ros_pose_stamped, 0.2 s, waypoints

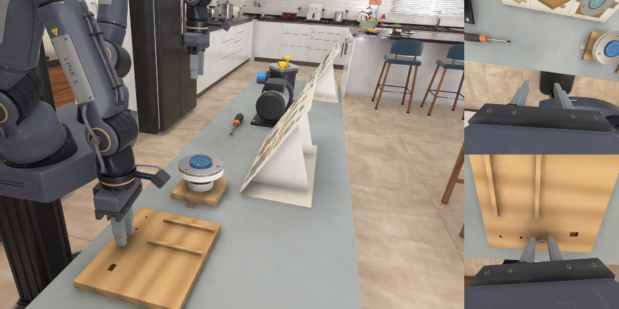R 345 -279 37, 0 0 -100, 9 -100 0, 24. L 339 236 262, 0 0 -100, 0 -100 0, 50. Base. Camera 649 -769 486, -16 89 -43, 98 20 5
right_pose: {position: {x: 0.3448, y: -0.2793, z: 0.0374}, orientation: {x: -0.999, y: -0.044, z: -0.001, w: 0.000}}
right_gripper: {position: 0.0244}
left_pose: {position: {x: 0.3388, y: 0.2358, z: 0.2622}, orientation: {x: 1.000, y: -0.001, z: -0.001, w: 0.001}}
left_gripper: {position: 0.0497}
base: {forward: 0.0000, left: 0.0000, turn_left: 0.000}

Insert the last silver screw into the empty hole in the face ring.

right_pose: {position: {x: 0.3446, y: -0.2793, z: 0.0367}, orientation: {x: -0.999, y: -0.044, z: -0.001, w: 0.000}}
right_gripper: {position: 0.0004}
left_pose: {position: {x: 0.3388, y: 0.2358, z: 0.2623}, orientation: {x: 1.000, y: -0.001, z: -0.001, w: 0.001}}
base: {forward: 0.0000, left: 0.0001, turn_left: 0.000}
